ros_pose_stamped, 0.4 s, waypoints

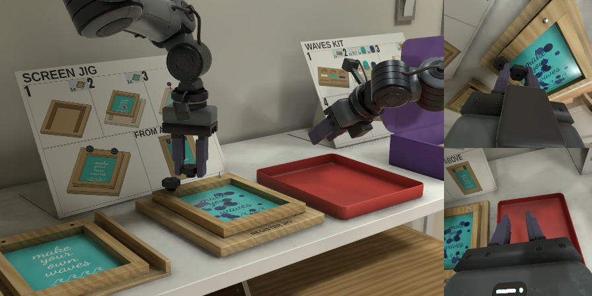R 459 -133 123, 78 13 -62, 17 -99 0, 34. L 492 153 85, 1 1 -100, -69 -72 -1, 34. Base. Camera -548 622 450, 85 -44 -27, -46 -89 -1
right_pose: {position: {x: 0.4586, y: -0.1329, z: 0.1234}, orientation: {x: -0.896, y: -0.075, z: -0.437, w: 0.036}}
right_gripper: {position: 0.0342}
left_pose: {position: {x: 0.4923, y: 0.1527, z: 0.0846}, orientation: {x: -0.928, y: 0.374, z: -0.002, w: 0.005}}
left_gripper: {position: 0.0338}
base: {forward: 0.0000, left: 0.0000, turn_left: 0.000}

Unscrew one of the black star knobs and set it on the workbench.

right_pose: {position: {x: 0.4584, y: -0.1335, z: 0.1236}, orientation: {x: -0.896, y: -0.075, z: -0.437, w: 0.035}}
left_pose: {position: {x: 0.4477, y: 0.2387, z: 0.0779}, orientation: {x: -0.806, y: 0.592, z: 0.000, w: 0.002}}
left_gripper: {position: 0.0010}
base: {forward: -0.0001, left: -0.0002, turn_left: 0.000}
